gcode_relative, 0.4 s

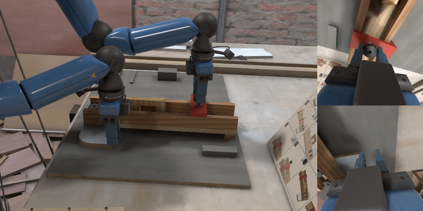R 360 40 879, 0 -1 -100, 14 -99 1, 29. L 567 260 929, 0 0 -100, -33 95 0, 37. Base. Camera 654 -749 1411, -19 87 -46, 98 22 2

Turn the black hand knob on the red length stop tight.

T2 G91 G1 X0.0 Y0.0 Z0.0 A0.0 B0.0 C-0.1 S46.9
